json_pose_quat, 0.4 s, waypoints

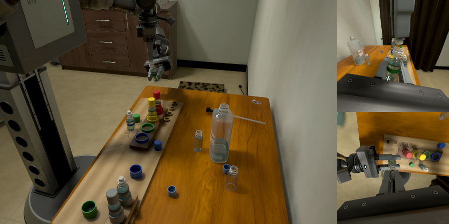R 439 134 241, 0 0 -100, 39 -92 0, 11. L 455 122 160, 18 -98 -9, -95 -15 -26, 28. Base. Camera 794 -728 590, -26 79 -55, 95 31 -2
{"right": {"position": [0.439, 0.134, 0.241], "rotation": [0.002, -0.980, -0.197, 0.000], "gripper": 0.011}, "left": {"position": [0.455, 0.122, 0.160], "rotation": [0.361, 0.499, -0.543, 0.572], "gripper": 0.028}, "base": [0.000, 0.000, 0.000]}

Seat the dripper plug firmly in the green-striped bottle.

{"right": {"position": [0.439, 0.133, 0.243], "rotation": [0.000, -0.980, -0.198, 0.001], "gripper": 0.007}, "left": {"position": [0.443, 0.116, 0.159], "rotation": [0.444, 0.537, -0.466, 0.544], "gripper": 0.019}}
